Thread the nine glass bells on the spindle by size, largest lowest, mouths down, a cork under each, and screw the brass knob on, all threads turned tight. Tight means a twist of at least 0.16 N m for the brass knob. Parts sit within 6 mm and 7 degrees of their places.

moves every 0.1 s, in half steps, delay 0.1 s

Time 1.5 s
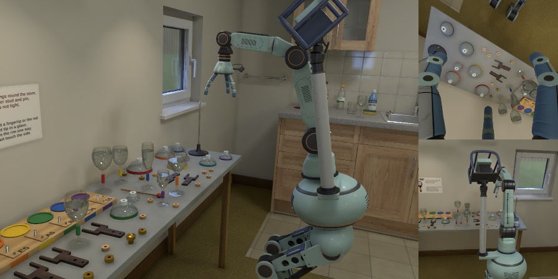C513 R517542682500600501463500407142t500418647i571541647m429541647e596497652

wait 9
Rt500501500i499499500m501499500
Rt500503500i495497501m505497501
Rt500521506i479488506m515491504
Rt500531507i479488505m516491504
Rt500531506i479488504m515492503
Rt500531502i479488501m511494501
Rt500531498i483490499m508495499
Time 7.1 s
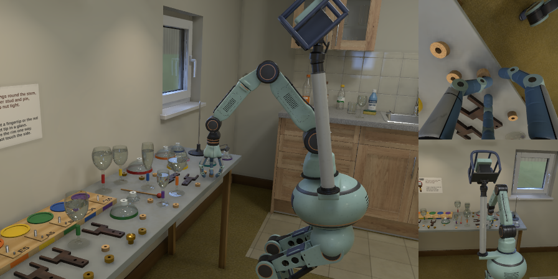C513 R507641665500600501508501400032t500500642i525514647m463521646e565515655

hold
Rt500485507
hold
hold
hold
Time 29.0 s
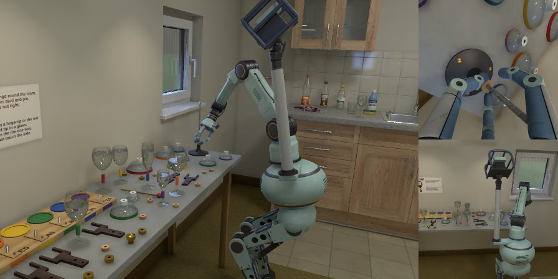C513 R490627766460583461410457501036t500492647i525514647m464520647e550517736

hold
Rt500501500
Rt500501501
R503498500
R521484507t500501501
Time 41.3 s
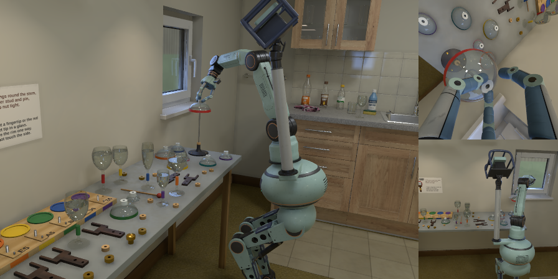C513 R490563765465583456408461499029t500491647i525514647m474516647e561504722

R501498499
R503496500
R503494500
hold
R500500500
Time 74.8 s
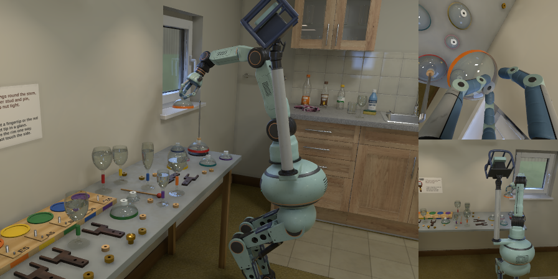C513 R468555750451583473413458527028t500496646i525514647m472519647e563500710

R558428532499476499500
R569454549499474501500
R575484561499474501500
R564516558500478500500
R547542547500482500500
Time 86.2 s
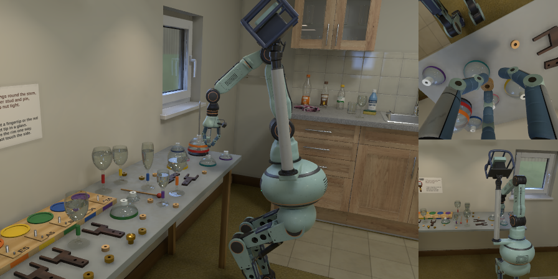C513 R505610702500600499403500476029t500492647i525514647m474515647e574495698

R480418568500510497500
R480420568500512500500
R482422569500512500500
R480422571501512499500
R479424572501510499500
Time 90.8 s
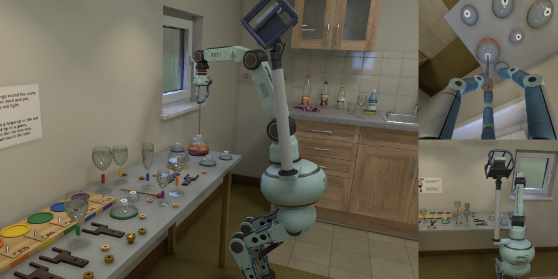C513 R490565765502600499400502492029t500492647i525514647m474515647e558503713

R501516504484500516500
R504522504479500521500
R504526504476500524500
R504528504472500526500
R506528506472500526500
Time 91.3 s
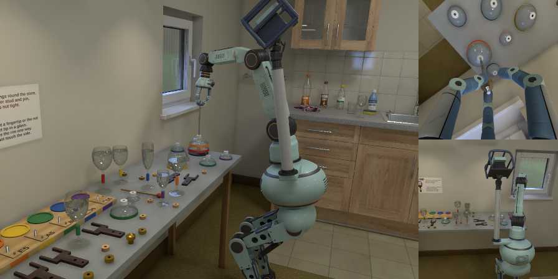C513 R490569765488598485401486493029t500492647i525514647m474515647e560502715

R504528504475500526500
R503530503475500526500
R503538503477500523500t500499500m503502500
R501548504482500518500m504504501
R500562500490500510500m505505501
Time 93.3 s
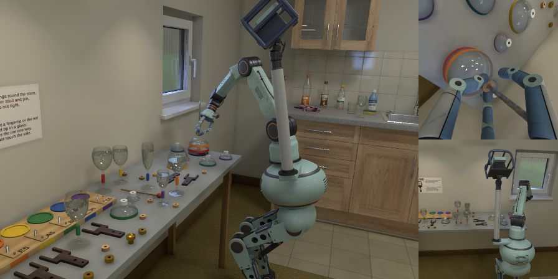C513 R490613766462583458409459500028t500492646i525514647m473514647e553512732

hold
Rm494503500
Rt500501499m494503500
Rm496502500
Rt500502498
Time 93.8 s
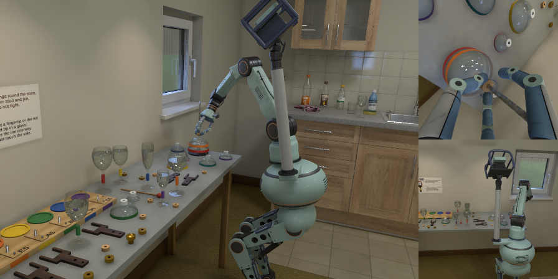C513 R490613766462583458409459500035t500491647i525514647m465518647e553512732

hold
hold
Rt500501500
Rt500501501
Rt500502501
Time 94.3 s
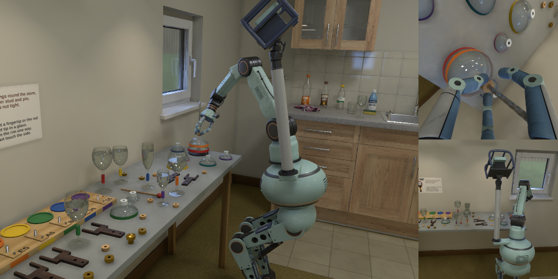C513 R490613766462583458409459500036t500492646i525514647m463519647e553512732

hold
Rt500501500
hold
Rt500499499
R507494504t500499498
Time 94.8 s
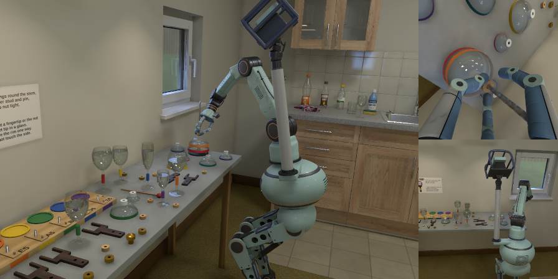C513 R490613766462583458409459500036t500492647i525514647m463519647e553512732

R525482511t500499498
R542470522
R551464537501498499500t500500501m500501500
R534476554503496497500m499502499
R495500568504492496500
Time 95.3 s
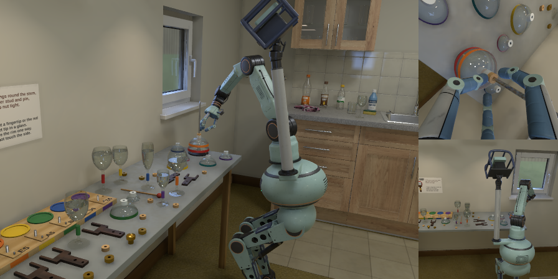C513 R498607771463583459409459500036t500491646i525514647m463519647e557510732

R456524569501488499500
R431538553496482504500
R419542533492480509500m500501500
R411542516493482507500
R410540506499486504500
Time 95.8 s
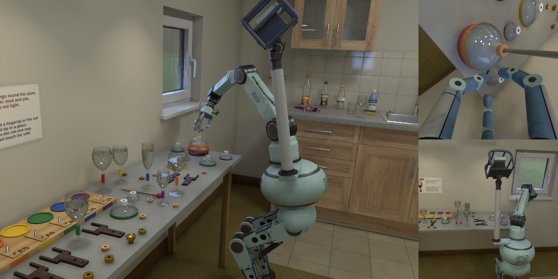C513 R487612785468582453410458488037t500492647i525514647m463521647e548526747

R405538499504488501500
R415532497506492500500
R432524497504496499500
R456514499503498500500
R480506500
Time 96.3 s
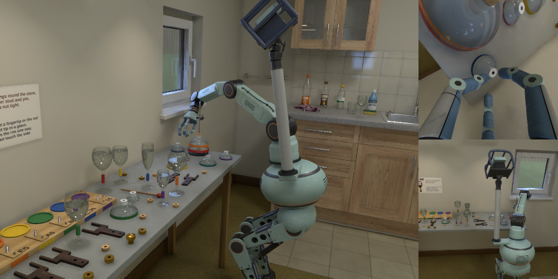C513 R465621786473583451412458479037t500492647i525514647m463521647e535547753

hold
hold
R493516482
R487534465
R484540462
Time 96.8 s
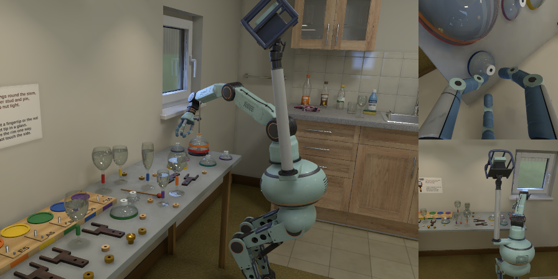C513 R462624785473583451412458478037t500492647i525514647m463521647e534548752

R487538468
R489530477
R491522486
R496512493
Rt500501500
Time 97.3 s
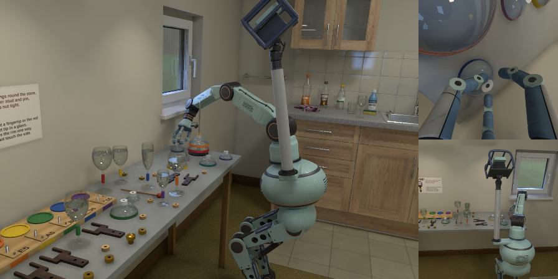C513 R458632777473583451412458478037t500492647i525514647m463521647e531548749

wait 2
Rm507496500
hold
R500500500
Rm507496500
hold
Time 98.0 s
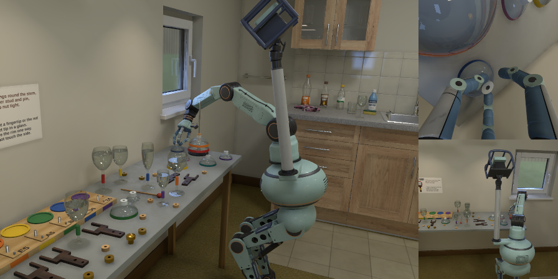C513 R458633777473583451412458478033t500492647i525514647m469518647e531549749

hold
Rm506496499
Rt500500499m507495499
Rm507495499
Rm508494498
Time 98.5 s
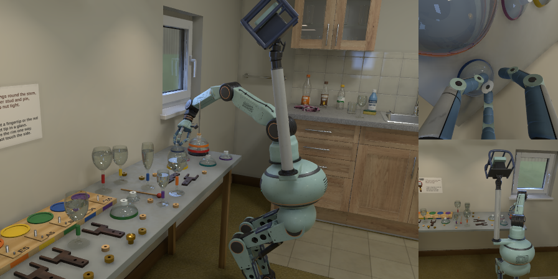C513 R458633777472583451412458478030t500491647i525514647m473516647e531548749

Rt500502498
Rt500504499m507494497
R500498500
R500480500
R500460500
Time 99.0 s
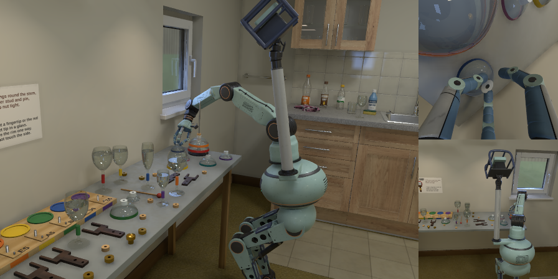C513 R458633777473583451412458478029t500491647i525514647m474515647e531548749

R499448499
R499442493500498500500
R493438467
R486436441
R486434427499506499500
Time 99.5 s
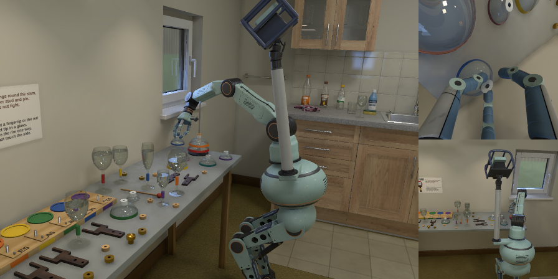C513 R458619774473583451412458477030t500490647i525514647m474515647e533541746

R488432421499512499500
R490434419500514500500
R488436418500518500500
R486446415499520499500
R480460412497520500500
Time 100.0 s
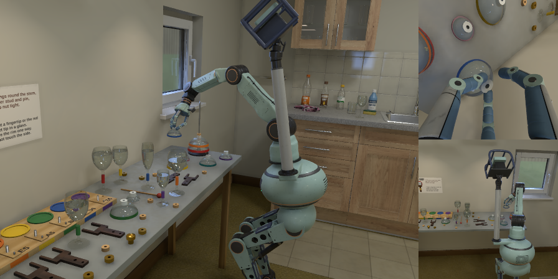C513 R454602753468583454410458487030t500490647i525514647m474515647e538522730

R474484412499522501500
R469508415500522500500
R464538431500518500500
R464562448500514500500
R467574465500512500500
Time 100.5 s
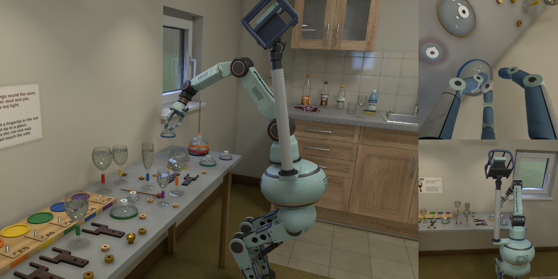C513 R446600730459583461409458505030t500490647i525514647m474515647e541514717

R470578476500510500500
R474578483500506500500
R479576490499504501500
R484566496
R492552497500502500500
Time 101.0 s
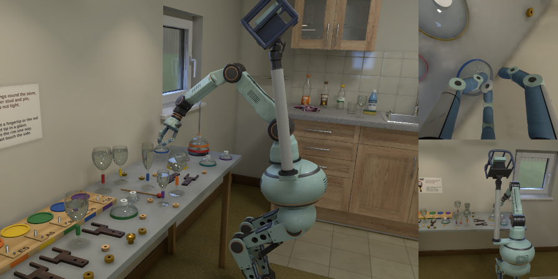C513 R438621724457582464410458512030t500490647i525514647m474515647e531522718

R499540499
R500532500
R500516500
hold
hold
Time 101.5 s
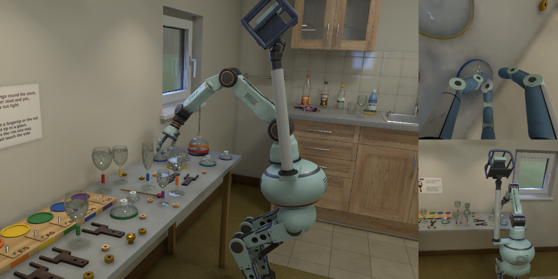C513 R437632723456582464410458513030t500490647i525514647m474515647e527527719

hold
R501502501
R501506501
R500510500
hold
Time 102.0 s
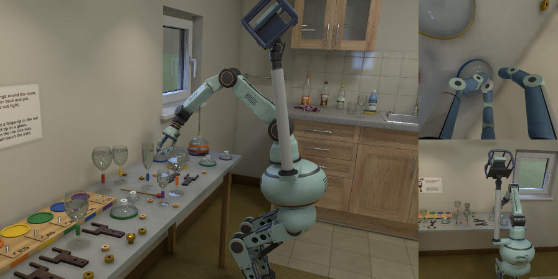C513 R437633724456582464410458513030t500490647i525514647m474515647e527527719

R500500500
Rt500502499m500500499
hold
Rt500503498m500499499
Rt500504498m502497499
Rt500504498m504496499
Rm500499499
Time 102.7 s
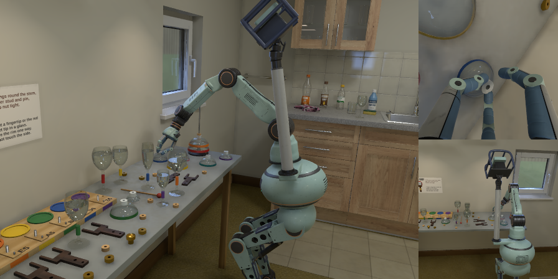C513 R437633724456582464410458513030t500492646i525514647m472517647e527527719

Rt500503499m493503500
Rt500502500
Rt500500501m492503500
Rt500498502m492504500
Rt500498501m496503500
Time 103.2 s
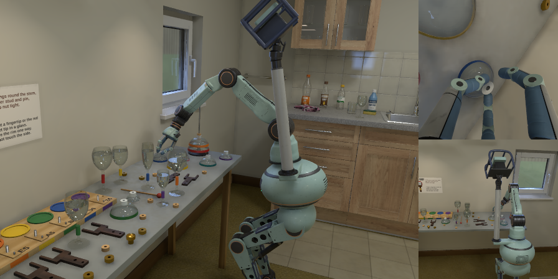C513 R437633724456582464410458513034t500494647i525514647m465520646e527527719

Rt500499500m499501500
hold
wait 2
R501488499
R503472497
R503454497
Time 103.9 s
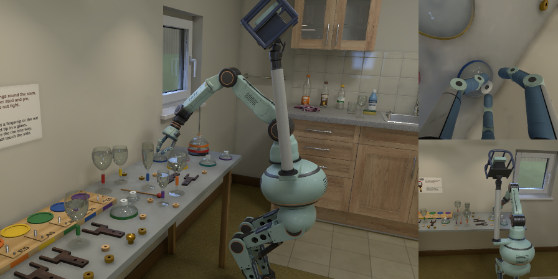C513 R437631723456582464410458513037t500492647i525514647m462522647e527527719

R500444500
R497450503
R497464503
R499482501
hold
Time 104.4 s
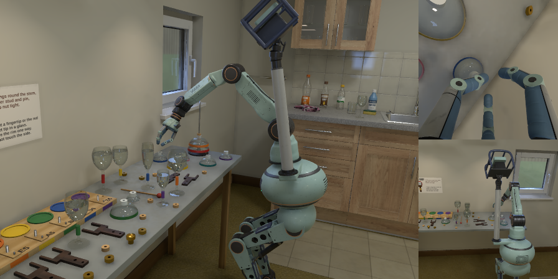C513 R437619724456582464410458513037t500492647i525514647m462522647e532522717

R500498500
hold
R503500497500498500500
R524502487500490500500
R549502476500482500500
R572500464501476501500
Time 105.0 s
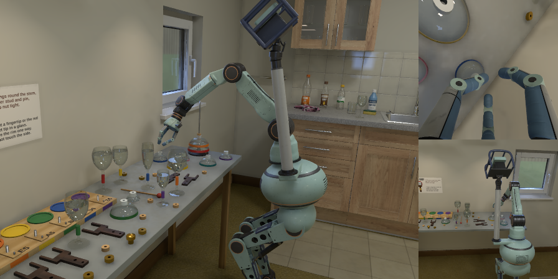C513 R441619722458582462410458509037t500492647i525514647m462522647e533520717

R586502456501470501500
R592502453501468499500
R590502454501468499500
R573502463501472499500
R554502474500478497500
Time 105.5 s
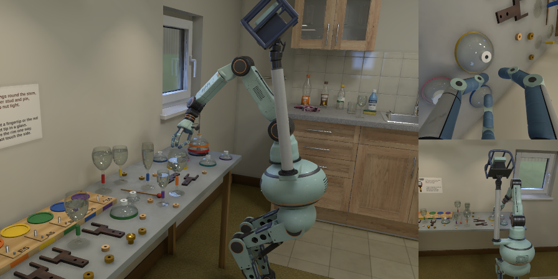C513 R464620710469583453411457484037t500492647i525514647m463521647e542511713

R528502486499488499500
hold
hold
hold
R493516482
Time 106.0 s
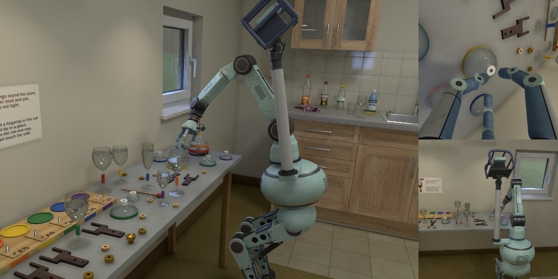C513 R469620707473583451412458477037t500492647i525514647m463521647e545509712

R486534466
R483540463
R484536470
R489530477
R493522484
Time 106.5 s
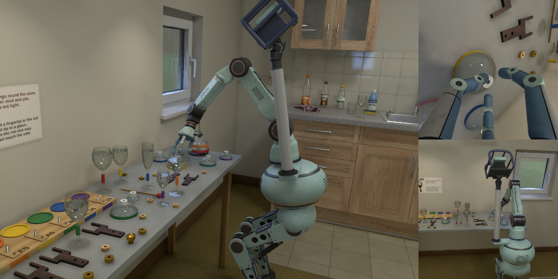C513 R466628700473583451412458477037t500492647i525514647m463521647e539513711

R496512493
Rt500500499
hold
hold
Rm507496500
hold
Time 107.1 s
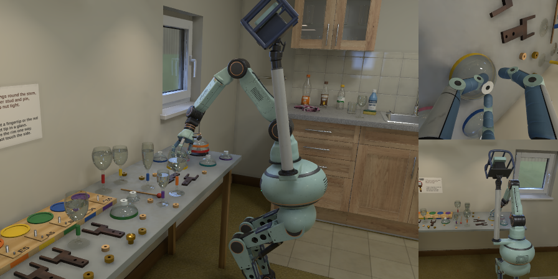C513 R465630698473583451412458478037t500492646i525514647m463521647e537514711

Rm507496500
Rt500500501m507496500
hold
Rt500501501m506497500
Rt500501501m507496499
Rm508496499
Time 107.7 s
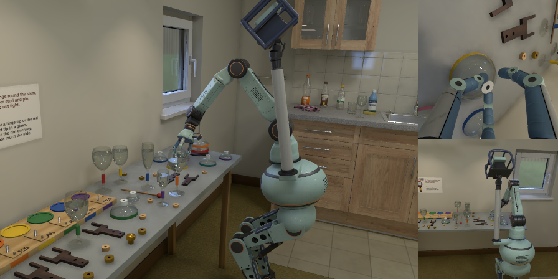C513 R465630698473583451412458478031t500492647i525514647m471517647e537514711

Rt500501499m509495498
Rt500501498m510494497
Rt500501497m509494497
Rt500501496m508494497
R500496500
